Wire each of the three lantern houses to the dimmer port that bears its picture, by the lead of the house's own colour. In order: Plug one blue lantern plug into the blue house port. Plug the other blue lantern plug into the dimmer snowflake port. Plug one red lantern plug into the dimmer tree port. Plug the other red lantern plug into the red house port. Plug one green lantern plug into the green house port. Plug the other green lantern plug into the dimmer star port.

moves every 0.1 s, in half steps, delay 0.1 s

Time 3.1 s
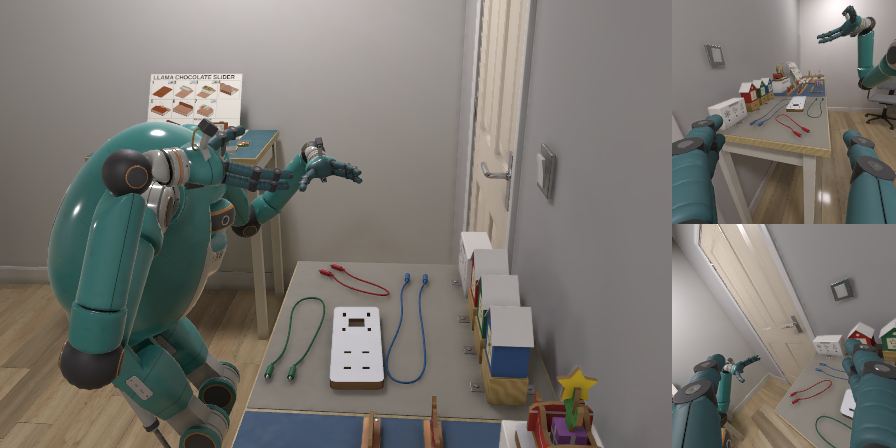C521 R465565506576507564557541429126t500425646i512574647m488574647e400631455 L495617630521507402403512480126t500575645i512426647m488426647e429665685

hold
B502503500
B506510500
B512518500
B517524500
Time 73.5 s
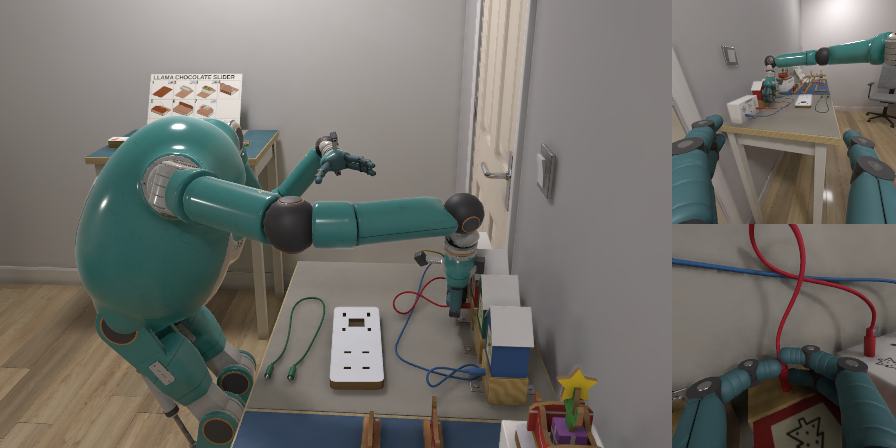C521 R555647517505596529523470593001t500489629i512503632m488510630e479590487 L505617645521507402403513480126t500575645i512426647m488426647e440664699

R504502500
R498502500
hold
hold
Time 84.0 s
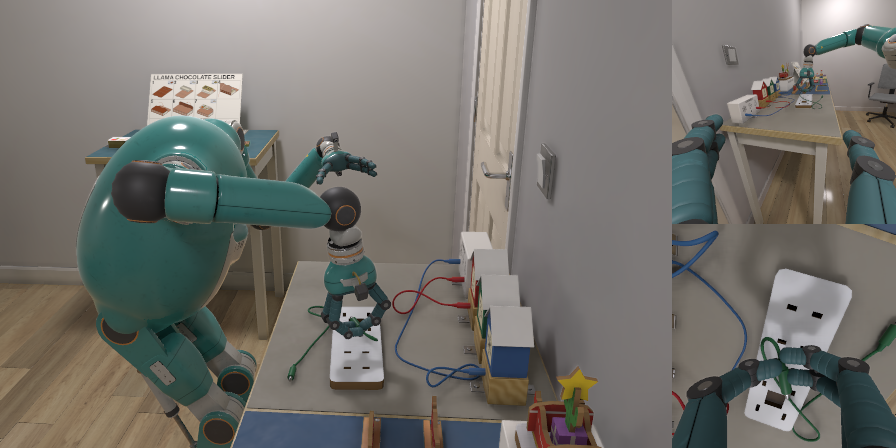C521 R509640484516599500402516488000t500489630i512504632m488510630e428568466 L505617645521507402403512480126t500575645i512426647m488426647e440664699

R541504508499594492500
R543504510499594492500e552528501
R543504510497596492500e562526506
R547502511495596493500t500518487i500484489m500486492e575534511
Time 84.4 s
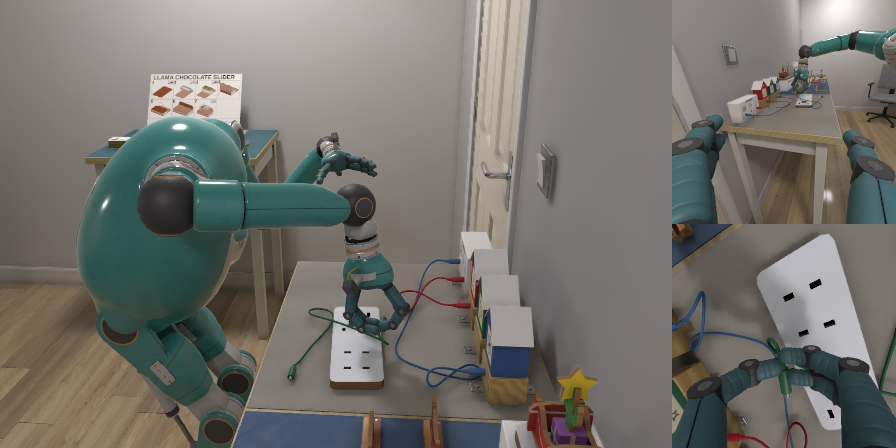C521 R518641486517598487418522553000t500489630i512504632m488510630e438573466 L505617645521507402403512480126t500575645i512426647m488426647e440665699

R549506509492598495500t500517487e587540519
R551510509492596495500t500516489i500485490m500488493
R555512509492596495500t500514490i500486491m500489494
R559518510492594497500
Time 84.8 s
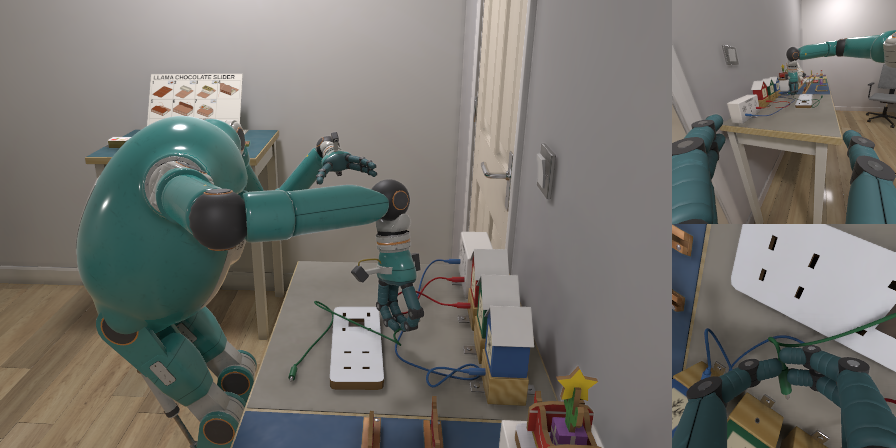C521 R529642488505596473474528592001t500489630i512504632m488510630e458582471 L505617645521507402403512480126t500575645i512426647m488426647e440665699

R567522511492584499500
R569526509494568501500t500516489i500486490m500488493
R562520504496540500500
R546510499t500517488i500484489m500486493
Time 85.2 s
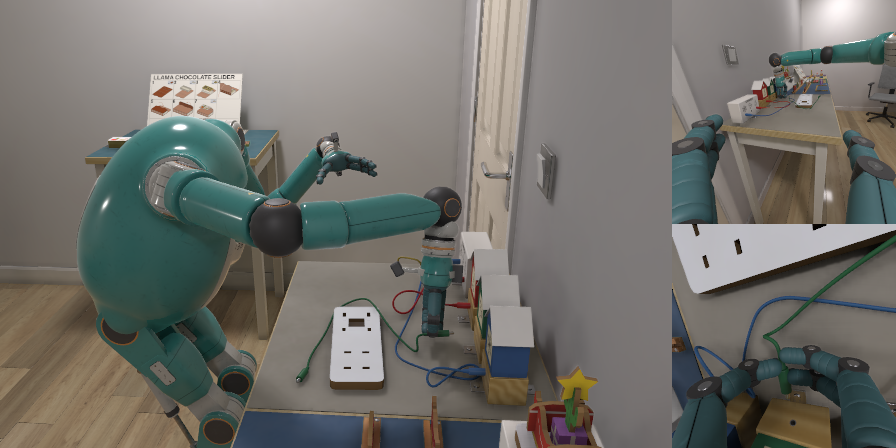C521 R543647490490595470520532593001t500489630i512504632m488510630e477590484 L506617645521507402403512480126t500575645i512426647m488426647e440665699

R524504496m500487493
Rt500515490i500486491m500488494
hold
hold
